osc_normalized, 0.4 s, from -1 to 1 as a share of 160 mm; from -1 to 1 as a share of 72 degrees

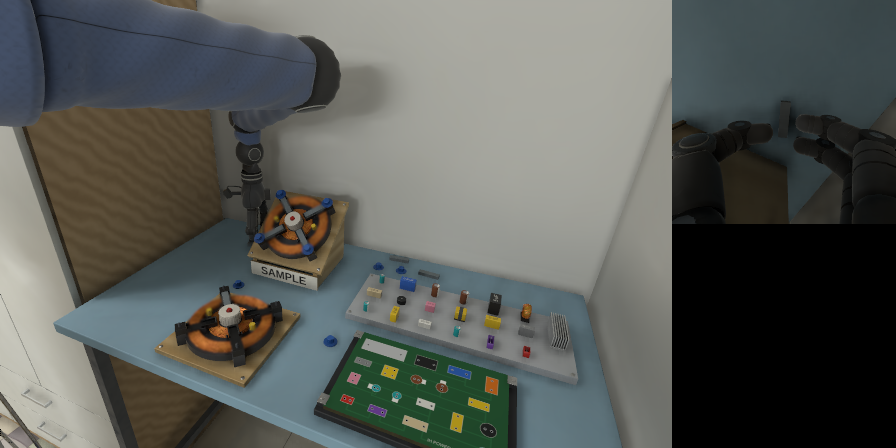R 838 67 34, 0 0 -100, 83 56 0, 25, tips 0 -25 158, 15 23 160, -15 23 160. Base. Camera 87 -697 583, 76 48 -44, 54 -84 1

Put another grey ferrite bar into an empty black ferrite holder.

[-0.001, 0.019, -0.125, 0.001, 0.000, -0.014, 0.67, 0.000, 0.000, 0.000, 0.000, 0.000, 0.000, 0.000, 0.000, 0.000, 0.000, 0.000, 0.000]
